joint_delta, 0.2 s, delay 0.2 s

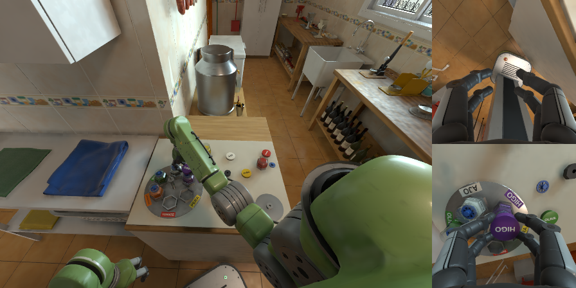R joints -11 3 65 43 123 144 -91, 548 -107 125, 0 -1 -100, -71 -71 1, 30, tips 19 -21 146, 18 25 146, -18 26 146, -18 -23 146. L joints -3 -65 60 119 118 150 -127, 243 189 98, 0 0 -100, 36 -93 0, 40, tips 18 28 147, 18 -28 146, -18 -28 146, -18 28 147. Torso joints 785. Base. Camera 103 -34 761, 61 -30 -74, -45 -89 0

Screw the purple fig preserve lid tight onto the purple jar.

R492500490507510491505485t498520492i503469487m503469488r503530487 L501500500500500500500499i500500500m500500500r500500500 B500500500
